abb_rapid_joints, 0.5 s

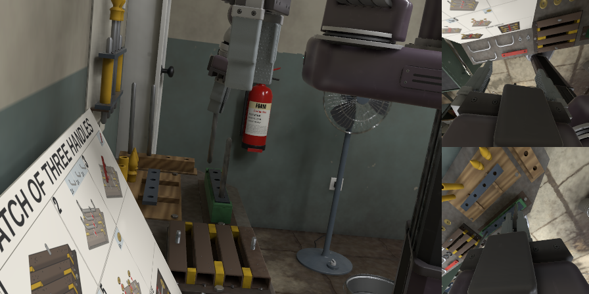R joints -3 42 8 133 6 -13 5, 372 -178 199, 18 -2 -98, -14 -99 -1, 11. L joints 65 4 16 136 1 24 -66, 165 409 337, 1 0 -100, 0 -100 0, 94. Torso joints 938. Camera 33 987 386, 25 -94 -23, -95 -29 13
T_ROB_R: MoveAbsJ [-2.9,41.8,8.5,132.5,6.0,-13.2,4.9], vmax, fine, tool0;
T_ROB_R: g_MoveTo 11.5;
T_ROB_L: MoveAbsJ [65.0,4.1,16.0,135.8,0.8,23.6,-65.7], vmax, fine, tool0;
T_ROB_L: g_MoveTo 94.0;
Set_torso [938.5];

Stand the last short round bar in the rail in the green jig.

T_ROB_R: MoveAbsJ [-5.8,41.6,10.8,135.0,7.4,-17.6,6.5], vmax, fine, tool0;
T_ROB_R: g_MoveTo 0.5;
T_ROB_L: MoveAbsJ [65.0,4.1,16.0,135.8,0.9,23.6,-65.9], vmax, fine, tool0;
